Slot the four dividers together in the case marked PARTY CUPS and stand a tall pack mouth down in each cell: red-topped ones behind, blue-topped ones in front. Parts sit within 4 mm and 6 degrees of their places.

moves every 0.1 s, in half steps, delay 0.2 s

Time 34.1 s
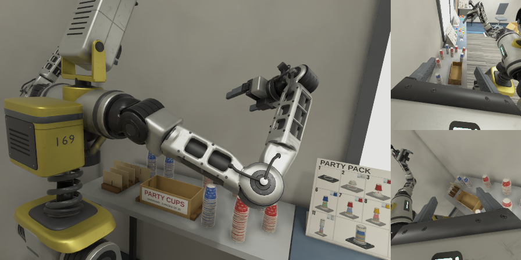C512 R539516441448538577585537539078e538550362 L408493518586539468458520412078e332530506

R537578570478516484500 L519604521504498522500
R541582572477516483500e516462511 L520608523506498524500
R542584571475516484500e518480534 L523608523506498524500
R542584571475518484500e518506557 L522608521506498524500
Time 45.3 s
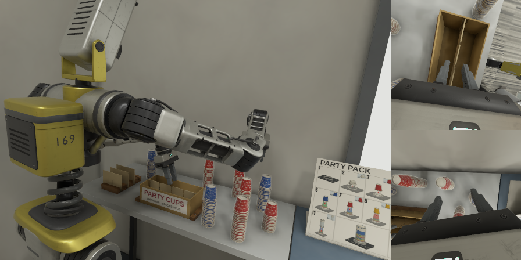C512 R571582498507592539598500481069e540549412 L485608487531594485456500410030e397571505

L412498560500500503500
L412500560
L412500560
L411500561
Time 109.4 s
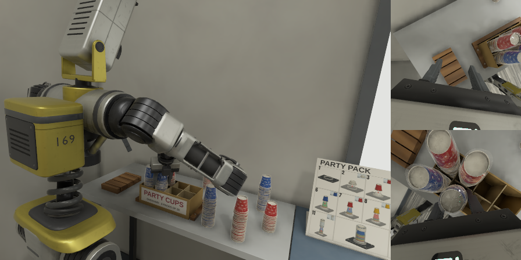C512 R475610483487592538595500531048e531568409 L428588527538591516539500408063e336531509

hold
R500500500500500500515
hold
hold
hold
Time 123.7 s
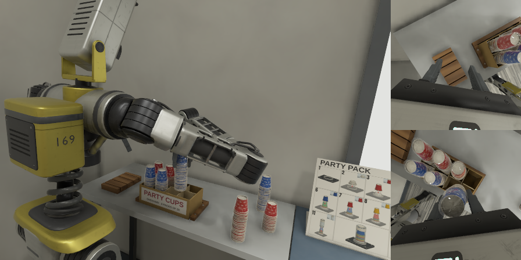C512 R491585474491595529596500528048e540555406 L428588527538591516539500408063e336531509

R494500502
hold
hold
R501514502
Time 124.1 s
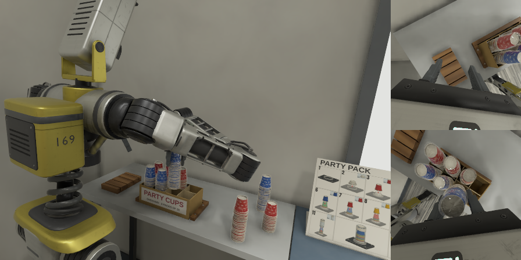C512 R488585476491595529595500532048e539555409 L428588527538591516539500408063e336531509

R501528502
R502538499
R502544499
R500556500501502502500
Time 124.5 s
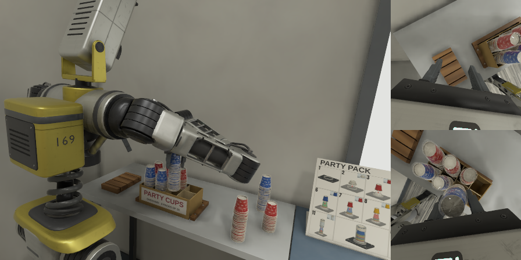C512 R488588476491595529595500532048e538556408 L428588527538591516539500408063e336531509

R500568500
R500564500500500500500
R499554498
R499540498
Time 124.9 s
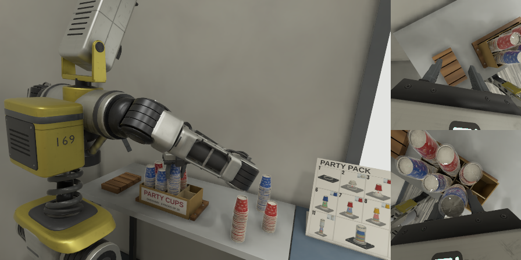C512 R488602476490595529595500531048e536562403 L428588527538591516539500408063e336531509

R500526500
R500512500
hold
hold
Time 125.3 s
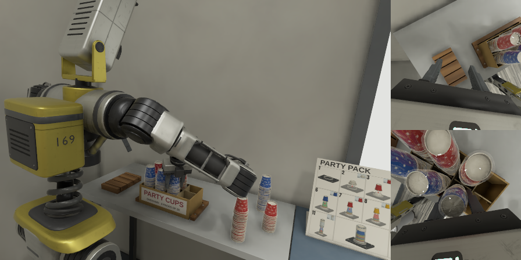C512 R488610476490595529595500531048e535564402 L428588527538591516539500408063e336531509

hold
R500502500498500501515
hold
R500500500500500500500
hold
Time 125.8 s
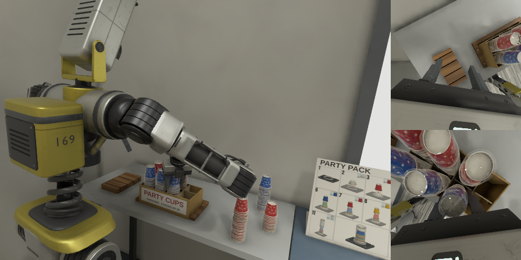C512 R488610476490595529595500531063e535564402 L428588527538591516539500408063e336531509

R500496500
R500484500
R501468502
R501442502
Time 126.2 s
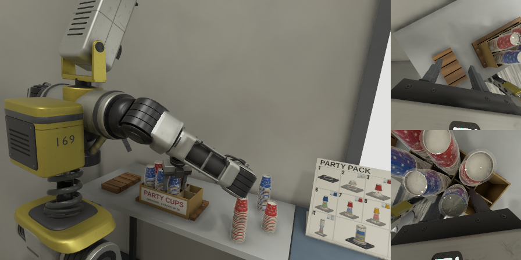C512 R488610476490595529595500531063e536564402 L428588527538591516539500408063e336531509

R502420499500504500506
R511410491500514500500
R525414483500522500500
R553446467500524500500
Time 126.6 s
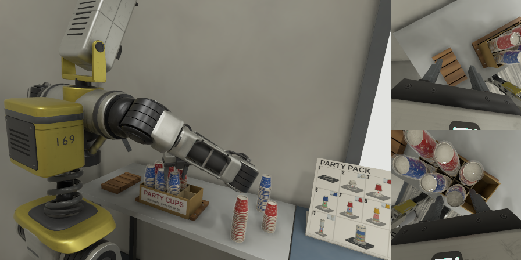C512 R488596476491595530596500529069e538559405 L428588527538591516539500408063e336531509

R575482450500524500500
R584502442500524500500
R586508441500522500500
R586508441500522500500
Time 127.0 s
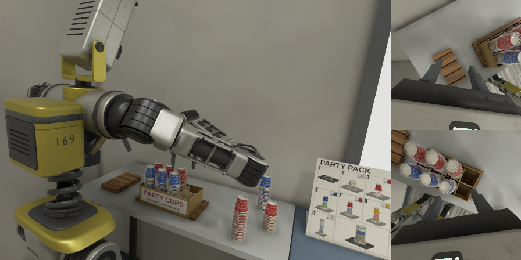C512 R501586468496595531599500511069e543552390 L428588527538591516539500408063e336531509

R585508440500522500500
R586508441499522498500
R586508441499522498500
R586506441500522500500
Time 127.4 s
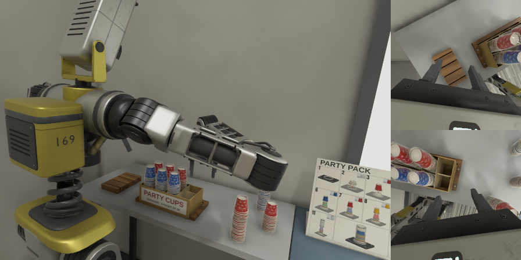C512 R517588456501595532600500496069e544543372 L428588527538591516539500408063e336531509

R586506441500522500500
R583506444502522499500
R575508447502520499500
R557506459500514500500
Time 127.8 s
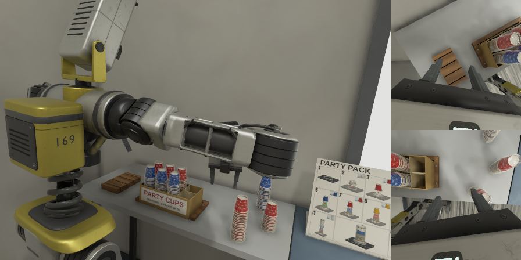C512 R538589442507595531597500478069e538525353 L428588527538591516539500408063e336531509

R538502473500510500500
R519502488
hold
hold
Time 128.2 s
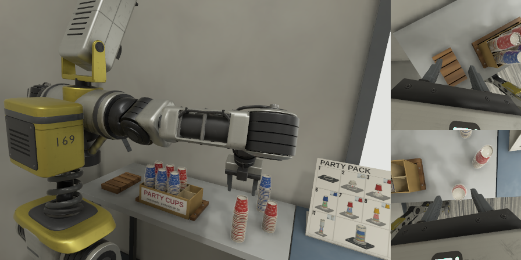C512 R549590434510595531595500468069e535518349 L428588527538591516539500408063e336531509

hold
hold
R500514503500500500496
R498532504
R498554504498500501496
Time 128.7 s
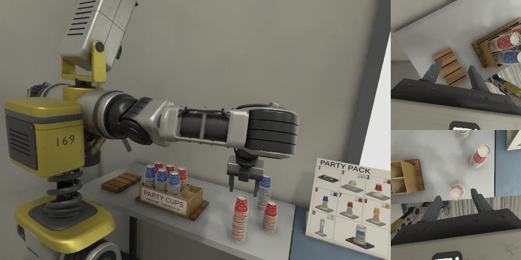C512 R549591435510595530595500468065e536519349 L428588527538591516539500408063e336531509

R500566503
R500564500500500500496
R500552500
R500540500502500499496
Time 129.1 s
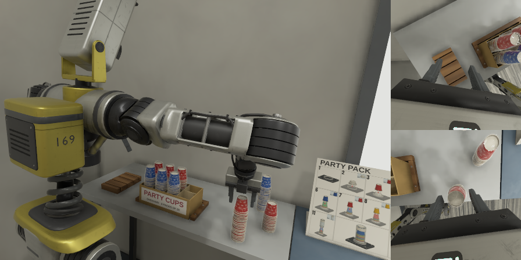C512 R549604435510595530595500468057e538525352 L428588527538591516539500408063e336531509

R500530500
R500516500
hold
hold
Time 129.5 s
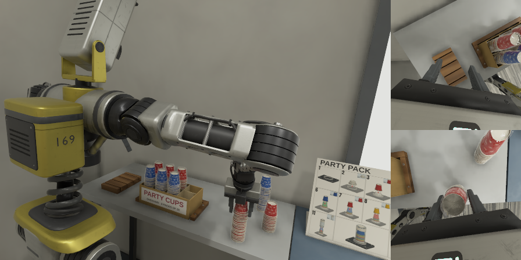C512 R549611435510595530595500468053e539528353 L428588527538591516539500408063e336531509

R500500500499500498496
hold
R500498500500500500496
hold
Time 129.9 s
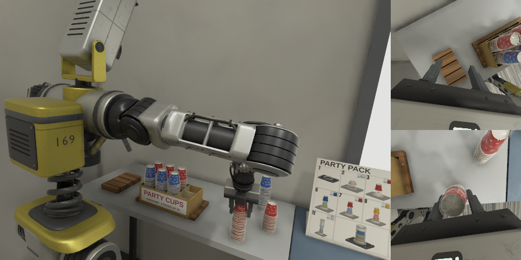C512 R549611435511595530595499468049e539528354 L428588527538591516539500408063e336531509

R500500500500500500496
hold
R500500500498500501506
hold
hold
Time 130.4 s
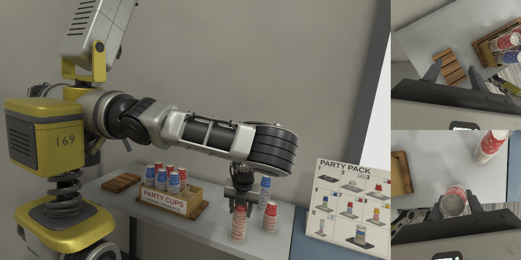C512 R549611435511595530595500468048e539528354 L428588527538591516539500408063e336531509

R501486502
R501468502
R498446501502494499500
R495430504500486500500
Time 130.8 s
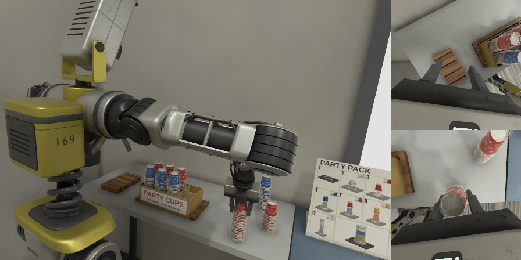C512 R549607435510595530595500468048e538527353 L428588527538591516539500408063e336531509

R487416515500478500500
R475414530500472500500
R458428547500470500500
R446450564498470501500
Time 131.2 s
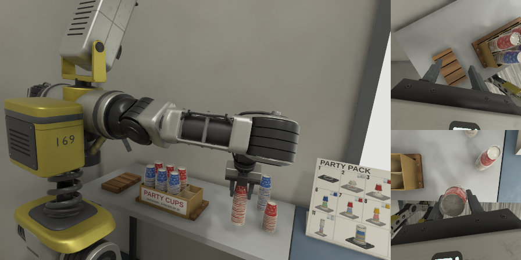C512 R547593438507595531598499480048e537522351 L428588527538591516539500408063e336531509

R438474573498472501500e531566570
R434490579500476500500e528566585
R433498580502476499500e520568591
R432506578501478502500e510568598
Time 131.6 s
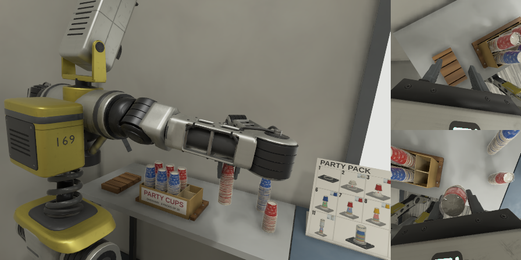C512 R533583454499595531600500503048e543536365 L428588527538591516539500408063e336531509

R434508579501478502500e504554600
R434506579500478500500
R436504575502480499500
R441504568502482499500
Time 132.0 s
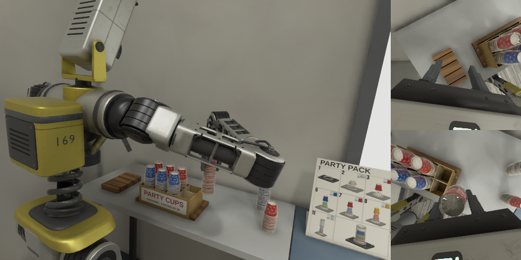C512 R519584471494595530598500520048e544548387 L428589527538591516539500408063e336531509

R456502551500486500500
R473502534500490500500
R487502515
R495500504
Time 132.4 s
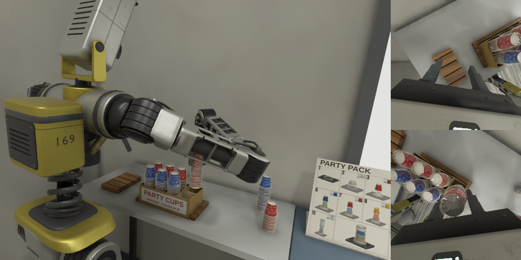C512 R509585482491595529595500531048e541552402 L428588527538591516539500408063e336531509

hold
hold
R500514500
R500528500500500503500
R500538500
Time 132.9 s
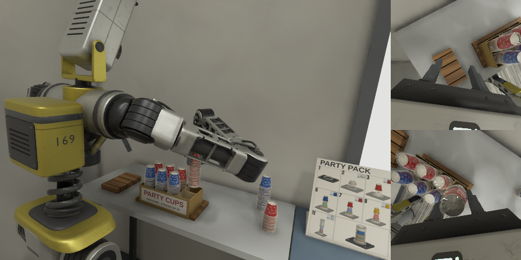C512 R508585483491595530595499531048e541552402 L428588527538591516539500408063e336531509

R501544502
R500558500
R500568500
R500564500
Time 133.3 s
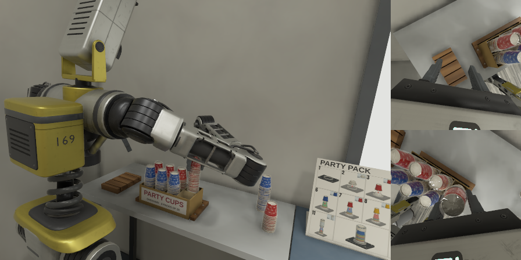C512 R508594483490595530595501531048e540556400 L428588527538591516539500408063e336531509

R500552500
R500540500
R499526498
R499512498
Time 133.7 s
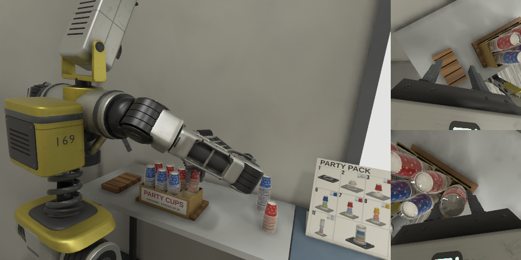C512 R508607483490595529595501531048e538561399 L428588527538591516539500408063e336531509

R500504500
hold
hold
R500500500500500500515
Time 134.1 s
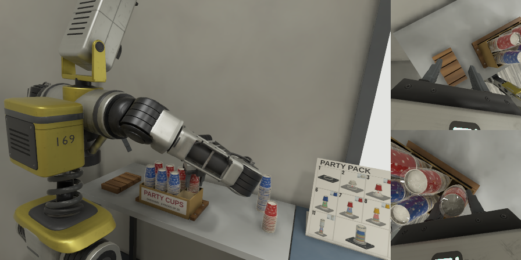C512 R508610483490595529595501531048e538561398 L428588527538591516539500408063e336531509

hold
hold
hold
R500492500
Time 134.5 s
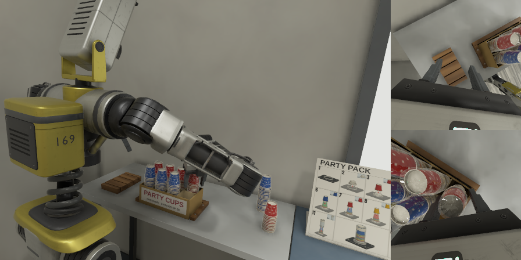C512 R508610483490595529595501531063e538561398 L428588527538591516539500408063e336531509

R500476500
R500452500
R500426500500502500500
R510412503502510499506
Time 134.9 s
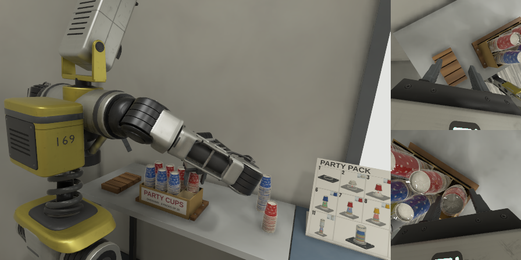C512 R508605483490595530595501531063e539559399 L428588527538591516539500408063e336531509

R525410503502518499500
R552430502503524500500
R581466503503524500500
R601496503503524500500
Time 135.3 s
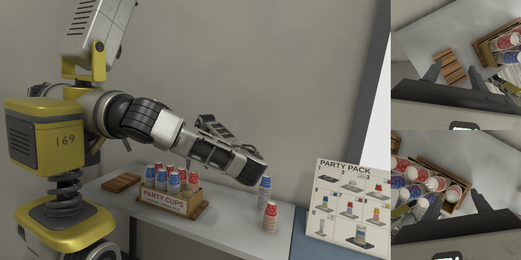C512 R512588483493595532597500522069e541554400 L428588527538591516539500408063e336531509

R608506502504524499500
R608508502504522499500
R608508502504522499500
R608508505504522499500
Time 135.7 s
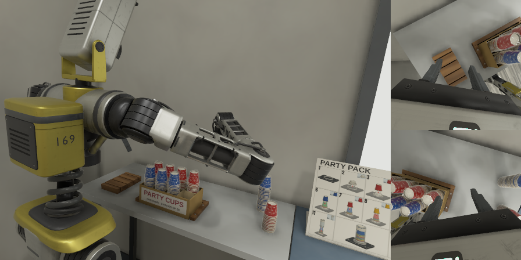C512 R536587484499594535600500502069e543550394 L428588527538591516539500408063e336531509

R609508504503522498500
R608508502503522498500
R608506502504524499500
R604506503503522500500
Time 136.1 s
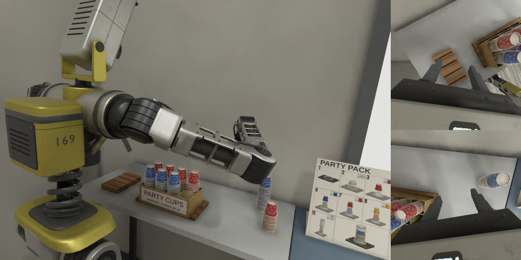C512 R560588485506593537599500486069e544549394 L428588527538591516539500408063e336531509

R598506503502520499500
R582506502503518498500
R560504502503514498500
R534502502
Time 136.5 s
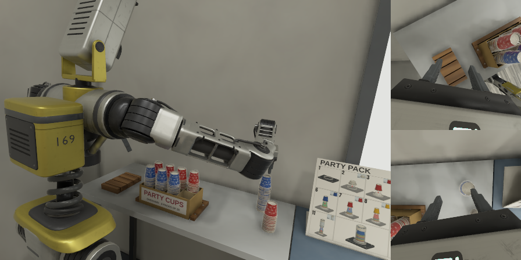C512 R579590485510592537596500472069e544548398 L428588527538591516539500408063e336531509

R512500503
hold
hold
hold
